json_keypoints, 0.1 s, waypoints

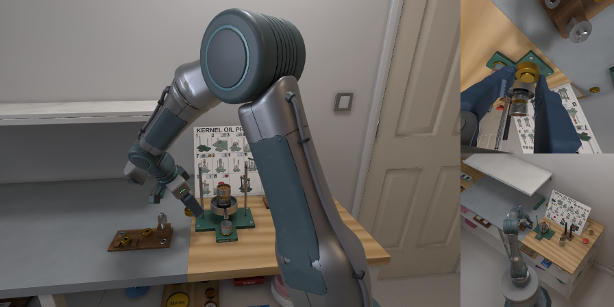R 486 239 106, 39 -32 -86, 82 55 16, 39. Base. Camera -180 167 515, 93 -8 -35, -9 -100 -1
{"arm": {"points": [439.7, 277.9, 209.8, 462.0, 222.6, 101.5, 510.5, 255.4, 111.0]}, "base": [0.0, 0.0, 0.000]}

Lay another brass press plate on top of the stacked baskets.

{"arm": {"points": [435.0, 256.9, 237.1, 458.4, 202.8, 129.6, 500.3, 229.2, 137.1]}, "base": [0.1, 1.0, 0.000]}
